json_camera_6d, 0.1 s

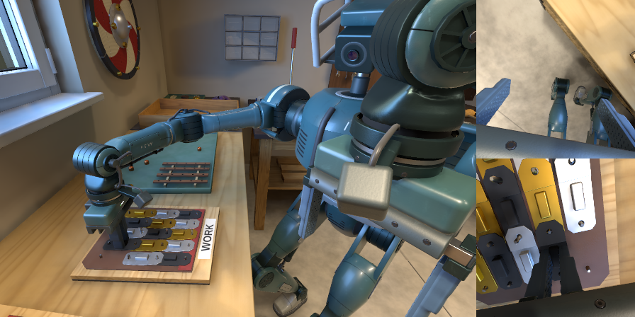R -269 188 538, -2 89 46, -2 46 -89, 11. L 120 107 244, -2 89 46, -58 -39 72, 110. Base. Camera 455, 2 -89 -46
{"right": {"position": [-0.269, 0.188, 0.538], "rotation": [1.000, 0.022, -0.007, -0.016, 0.457, -0.890], "gripper": 0.011}, "left": {"position": [0.120, 0.107, 0.244], "rotation": [-0.815, 0.250, -0.522, -0.579, -0.386, 0.718], "gripper": 0.110}, "base": [0.000, 0.000, 0.000]}

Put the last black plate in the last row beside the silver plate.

{"right": {"position": [-0.269, 0.189, 0.538], "rotation": [1.000, 0.022, -0.007, -0.016, 0.457, -0.890], "gripper": 0.000}, "left": {"position": [0.120, 0.107, 0.244], "rotation": [-0.815, 0.250, -0.523, -0.579, -0.387, 0.718], "gripper": 0.110}, "base": [0.000, 0.000, 0.000]}
